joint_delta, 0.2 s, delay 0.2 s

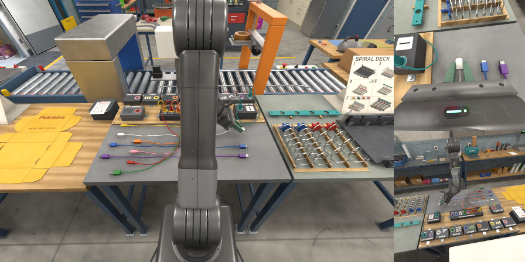R joints 1 37 110 -64 54 138, 481 -200 905, 0 -72 -69, -100 0 0, 17. Torso joints 408. Base. Head 0 45. Camera -87 0 1452, 71 0 -71, 0 -100 0

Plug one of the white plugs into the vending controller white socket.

R493410436751508259483
